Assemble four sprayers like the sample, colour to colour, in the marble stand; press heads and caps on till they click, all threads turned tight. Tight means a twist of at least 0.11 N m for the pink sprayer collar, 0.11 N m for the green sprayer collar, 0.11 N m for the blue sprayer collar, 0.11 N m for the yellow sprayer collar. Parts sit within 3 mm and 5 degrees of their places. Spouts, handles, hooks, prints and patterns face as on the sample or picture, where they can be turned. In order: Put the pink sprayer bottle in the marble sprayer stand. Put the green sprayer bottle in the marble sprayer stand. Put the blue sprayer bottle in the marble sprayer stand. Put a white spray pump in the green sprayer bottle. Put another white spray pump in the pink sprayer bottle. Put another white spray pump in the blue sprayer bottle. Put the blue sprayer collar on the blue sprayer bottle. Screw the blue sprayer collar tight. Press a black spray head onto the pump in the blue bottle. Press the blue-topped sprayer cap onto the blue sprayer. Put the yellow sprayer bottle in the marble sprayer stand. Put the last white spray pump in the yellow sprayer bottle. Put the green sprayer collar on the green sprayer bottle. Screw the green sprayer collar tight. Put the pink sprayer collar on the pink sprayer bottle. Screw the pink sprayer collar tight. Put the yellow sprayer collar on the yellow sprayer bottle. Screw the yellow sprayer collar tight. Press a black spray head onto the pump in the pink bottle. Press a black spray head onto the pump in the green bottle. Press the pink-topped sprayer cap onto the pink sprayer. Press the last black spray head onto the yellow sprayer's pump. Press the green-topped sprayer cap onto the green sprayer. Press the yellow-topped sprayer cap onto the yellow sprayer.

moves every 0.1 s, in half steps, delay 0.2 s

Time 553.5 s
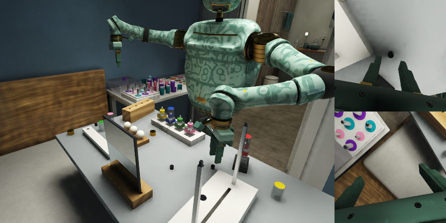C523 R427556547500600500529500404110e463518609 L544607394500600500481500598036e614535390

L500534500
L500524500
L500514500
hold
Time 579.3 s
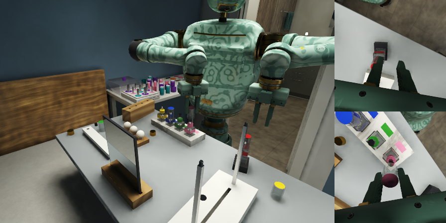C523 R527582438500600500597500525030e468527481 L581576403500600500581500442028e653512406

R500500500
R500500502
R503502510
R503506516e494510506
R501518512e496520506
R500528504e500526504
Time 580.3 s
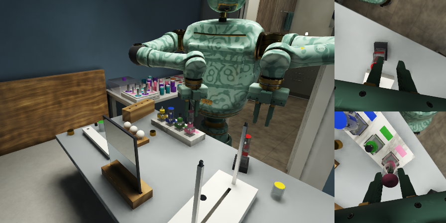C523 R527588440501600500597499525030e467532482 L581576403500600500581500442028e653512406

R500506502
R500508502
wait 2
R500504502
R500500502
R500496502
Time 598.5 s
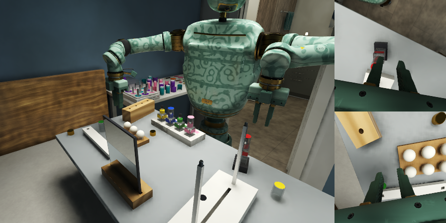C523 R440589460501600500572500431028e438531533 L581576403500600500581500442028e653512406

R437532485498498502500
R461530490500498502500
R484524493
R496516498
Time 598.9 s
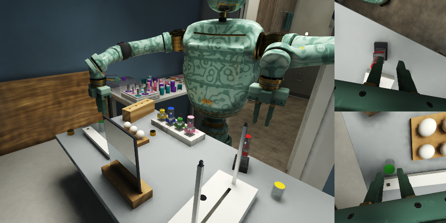C523 R426595457501600500573500432028e439534529 L581576403500600500581500442028e653512406

R502506500
hold
hold
R500520500500498500523
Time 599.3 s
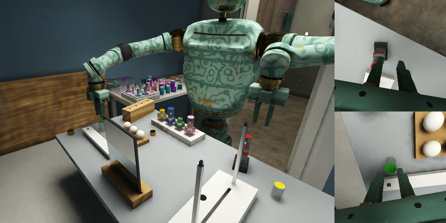C523 R425598456500600500573500432028e440536527 L581576403500600500581500442028e653512406

R500540500
R500550500
R500548500
R500536502
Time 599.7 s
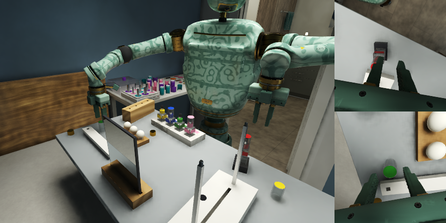C523 R425604456500600500574500433051e441538527 L581576403500600500581500442028e653512406

R500520502
R500508500
hold
hold
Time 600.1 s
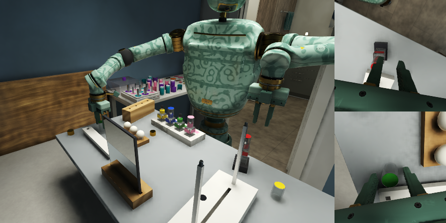C523 R425611456500600500574500433051e442542526 L581576403500600500581500442028e653512406

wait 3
R500498502
hold
R500500502
hold
hold
R500498502500500500460
R500498502500500500460
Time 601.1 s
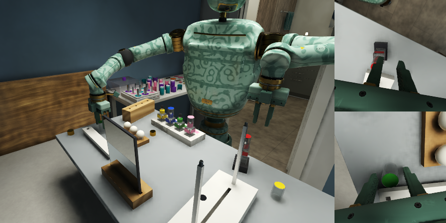C523 R425611456500600500574500433051e442542526 L581576403500600500581500442028e653512406

R500498500500500500460
R502500500500500500490
R502496500500500500490
R500474500500500500490
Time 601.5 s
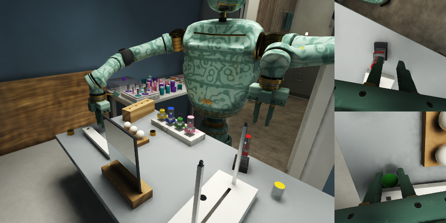C523 R425611456500600500574500433030e442542526 L581576403500600500581500442028e653512406

R504450500498496500500
R524436499500486500500
R546432496500478500500
R572438492500472500500
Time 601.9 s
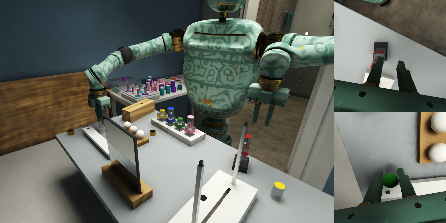C523 R426603456500600499576500435030e441540527 L581576403500600500581500442028e653512406

R588444493502468498500
R598452493502468498500
R604460490502468498500
R608466488502468498500
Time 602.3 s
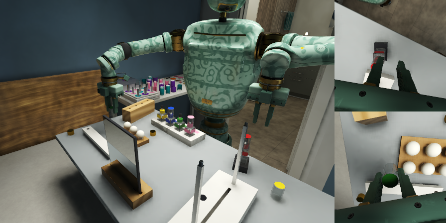C523 R442590455499600499588500453030e439534529 L581576403500600500581500442028e653512406

R608470488500470498500
R610474490500470498500
R610476490500468498500
R610478490500468500500e519496443
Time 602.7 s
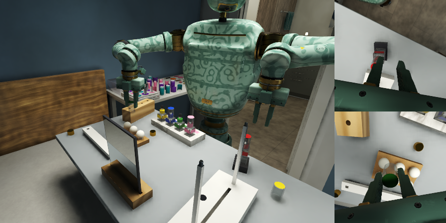C523 R465583453499600499597500475030e440531523 L581576403500600500581500442028e653512406

R612482490502470500500
R612486490502468498500
R610488490500466498500
R608494490500466498500
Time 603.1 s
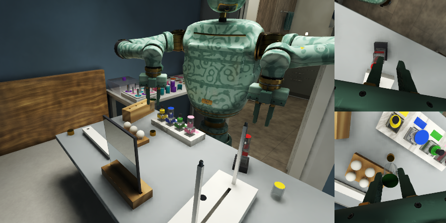C523 R489579451499600500600501498030e444529511 L581576403500600500581500442028e653512406

R602500491500466498500e547508433
R580508492500468500500e541518450
R552514495498474500500
R526516499498486498500
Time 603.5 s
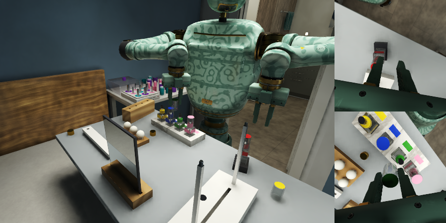C523 R514579449499600500596501527030e456529493 L581576403500600500581500442028e653512406

R508514502500494498500
hold
hold
hold
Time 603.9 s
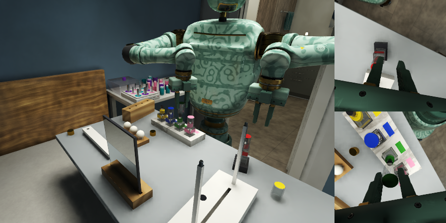C523 R517581449500600500594500534030e458532491 L581576403500600500581500442028e653512406

R497502510
R495508518
R497520516
R498530506
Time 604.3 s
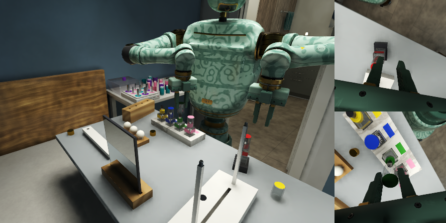C523 R516582451500600500594500534030e457533493 L581576403500600500581500442028e653512406

R500528502
R500522502
R500514502
R500508500
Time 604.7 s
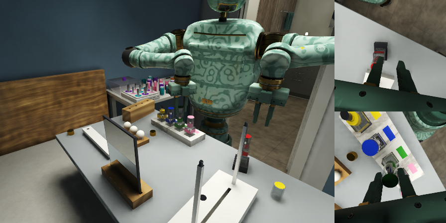C523 R516588452500600500594500534030e457537494 L581576403500600500581500442028e653512406

R500506500
R500506502
hold
hold
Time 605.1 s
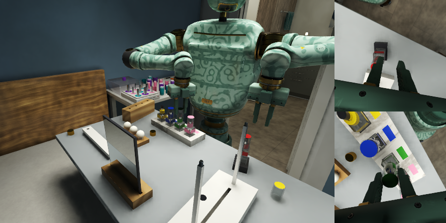C523 R516589452500600499594500534030e457538494 L581576403500600500581500442028e653512406

R500502500
R500498500500500500500
R500496500
hold
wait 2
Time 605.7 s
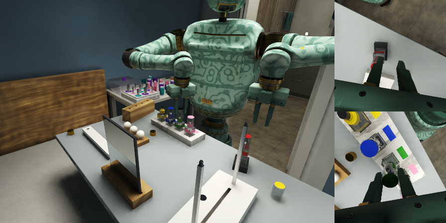C523 R516589452500600499594500534030e457538494 L581576403500600500581500442028e653512406

R500502500
R500504500
R502504502
R502506502
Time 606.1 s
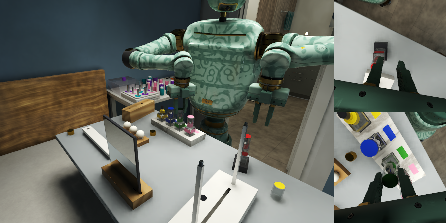C523 R516589452500600499594500534030e457538494 L581576403500600500581500442028e653512406

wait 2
R500502500
R500498502e500508502
R500496502
R502496502
